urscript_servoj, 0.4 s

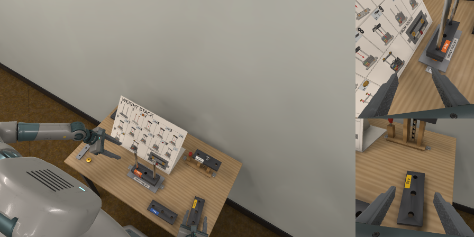R joints 12 50 -82 112 -38 -54 -85, 413 -228 804, 75 16 -64, 21 -98 0, 82. L joints 10 61 -49 107 -116 32 -24, 469 288 865, 35 -51 -79, -82 -57 0, 72. Torso joints 921. Base. Camera 81 -188 2047, 52 22 -83, 51 -85 9
servoj([0.2070, 0.8768, -1.4328, 1.9482, -0.6664, -0.9430, -1.4781]) # right
rq_move(92) # right
servoj([0.1736, 1.0623, -0.8585, 1.8757, -2.0215, 0.5563, -0.4272]) # left
rq_move(112) # left
set_torso([0.921])
set_base([0.000, 0.000, 0.0000])

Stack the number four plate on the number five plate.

servoj([0.2222, 0.8358, -1.4261, 1.8715, -0.6622, -0.9086, -1.4649]) # right
servoj([0.1742, 1.0622, -0.8587, 1.8750, -2.0207, 0.5566, -0.4279]) # left
set_base([0.000, 0.000, -0.0002])
